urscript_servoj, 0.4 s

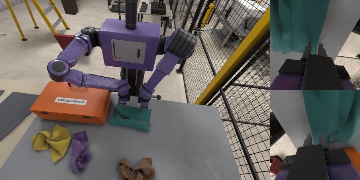R joints 86 18 63 121 -85 -81 41, 287 -7 879, 0 0 -100, 100 -1 0, 25. L joints 128 -2 22 135 -102 -19 37, 290 139 879, 0 0 -100, -100 1 0, 26. Torso joints 837. Base. Camera 754 105 1657, -62 -5 -78, -13 99 4
servoj([1.5035, 0.3060, 1.1016, 2.1048, -1.4895, -1.4080, 0.7187]) # right
rq_move(187) # right
servoj([2.2422, -0.0268, 0.3754, 2.3602, -1.7838, -0.3263, 0.6415]) # left
rq_move(185) # left
set_torso([0.837])
set_base([0.000, 0.000, 0.0000])

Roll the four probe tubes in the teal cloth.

servoj([1.4720, 0.2962, 1.0838, 2.0784, -1.5304, -1.3901, 0.7132]) # right
servoj([2.1811, -0.0181, 0.3727, 2.3315, -1.8606, -0.3669, 0.7098]) # left
set_base([0.000, 0.000, 0.0001])
